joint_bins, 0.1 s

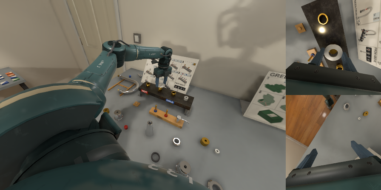R joints 138 55 -112 95 -62 106 -117, 418 -308 394, 0 1 -100, 42 91 1, 110. L joints 100 46 -113 59 -76 80 86, 572 401 148, 0 0 -100, 97 -26 0, 55. Torso joints 455. Base. Head 47 40. Camera 87 62 532, 52 56 -64, 73 -68 0

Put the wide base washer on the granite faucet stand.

128 128 128 128 128 128 128 255 127 128 128 128 128 127 128 110 128 128 128 128 128 128
